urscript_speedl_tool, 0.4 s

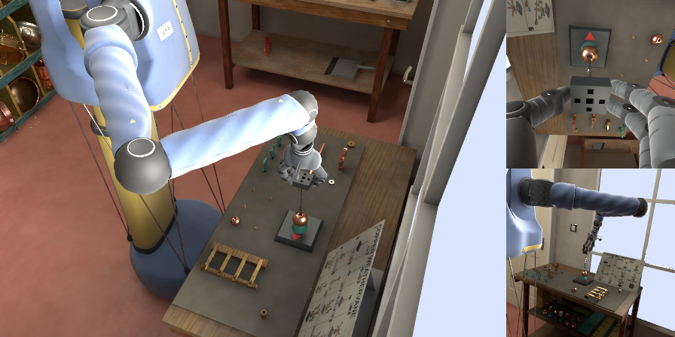R 124 1108 1029, 6 97 24, -93 -3 37, 49, tips 0 -37 176, 15 34 178, -15 34 178. Base. Camera 1413, -2 72 70, 100 3 0

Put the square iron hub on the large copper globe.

speedl(in_tool([0.014, 0.000, 0.066, 0.01, -0.03, 0.02]), a=5)
rq_move(198)
set_thumb([0.000, 0.000, 0.000])
set_index([0.000, 0.000, 0.000])
set_middle([0.000, 0.000, 0.000])
set_base([0.000, 0.000, 0.000])
